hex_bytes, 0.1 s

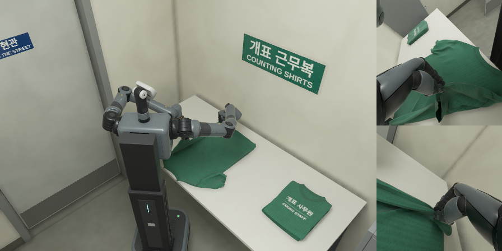R 197 1587 1878, -15 96 22, -49 -27 83, 0, tips 17 35 124, 24 51 125, 6 51 126, -13 47 121. L -89 1497 1593, -12 99 10, -76 -16 63, 0, tips 16 -38 125, 24 -52 125, 6 -51 124, -13 -48 121. Base. Camera 1668, -2 65 76, 100 4 0

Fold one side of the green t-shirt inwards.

7F37AF80C7AD7FF7FCFFF80080080080080080080080080080080080082074E83F7C7813803FFF800800800800800800800800800800800800800800800
